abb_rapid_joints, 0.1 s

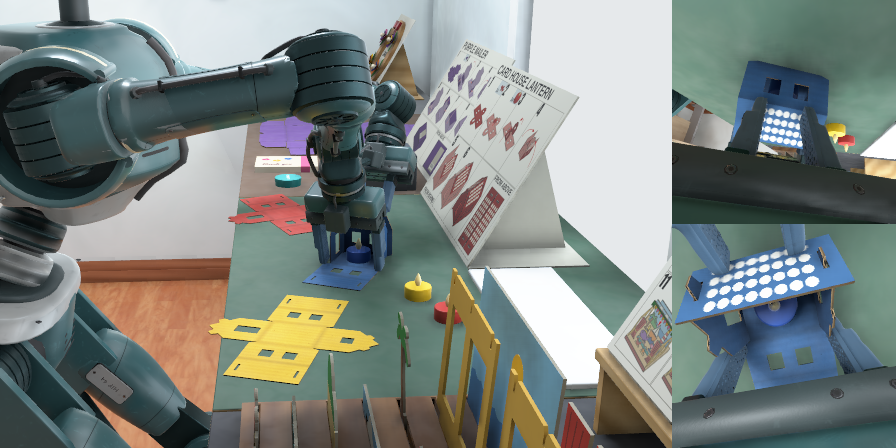R joints 103 14 -115 106 -91 50 28, 402 45 16, 13 27 -96, 91 -42 0, 79. L joints 72 46 -74 95 113 -79 -69, 433 111 60, -26 -57 -78, 91 -41 0, 35. Torso joints 298. Base. Camera 295 -1165 462, 7 95 -31, 100 -7 0
T_ROB_R: MoveAbsJ [103.5,13.5,-115.3,106.3,-91.5,50.1,28.1], vmax, fine, tool0;
T_ROB_R: g_MoveTo 79.1;
T_ROB_L: MoveAbsJ [71.7,45.5,-74.0,95.2,113.4,-79.0,-69.4], vmax, fine, tool0;
T_ROB_L: g_MoveTo 34.6;
Set_torso [298.3];
Set_base [0.0,0.0,0.0];

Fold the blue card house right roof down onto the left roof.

T_ROB_R: MoveAbsJ [106.0,14.8,-115.5,108.6,-88.4,52.4,27.1], vmax, fine, tool0;
T_ROB_R: g_MoveTo 81.0;
T_ROB_L: MoveAbsJ [71.6,45.5,-74.2,95.4,113.0,-78.8,-69.2], vmax, fine, tool0;
T_ROB_L: g_MoveTo 34.5;
Set_base [0.0,-0.1,0.0];
